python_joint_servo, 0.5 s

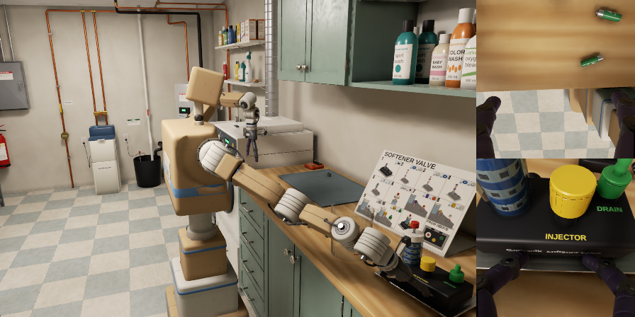R joints 57 38 75 42 1 -88 4, 457 -708 36, 69 12 -71, 18 -98 1, 63, tips 0 -40 146, 0 40 147. L joints 133 49 -122 107 -84 26 -128, 365 368 155, 0 0 -100, 0 -100 0, 126, tips 0 75 146, 0 -74 147. Torso joints 498. Base. Camera -241 -1400 642, 28 93 -26, 96 -29 -2
right.servo_j([0.987, 0.661, 1.307, 0.728, 0.012, -1.529, 0.063])
right.gripper.move(0.063)
right.move_thumb(0.000, -0.040, 0.146)
right.move_index(0.000, 0.040, 0.147)
left.servo_j([2.330, 0.849, -2.136, 1.865, -1.460, 0.449, -2.238])
left.gripper.move(0.126)
left.move_thumb(0.000, 0.075, 0.146)
left.move_index(0.000, -0.074, 0.147)
torso.move(0.498)
base.move(0.000, 0.000, 0.000)

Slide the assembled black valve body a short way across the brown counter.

right.servo_j([0.984, 0.656, 1.317, 0.746, 0.008, -1.544, 0.057])
right.gripper.move(0.066)
right.move_thumb(0.000, -0.038, 0.146)
right.move_index(0.000, 0.044, 0.147)
left.servo_j([2.333, 0.853, -2.134, 1.872, -1.462, 0.449, -2.234])
base.move(0.000, 0.000, -0.001)
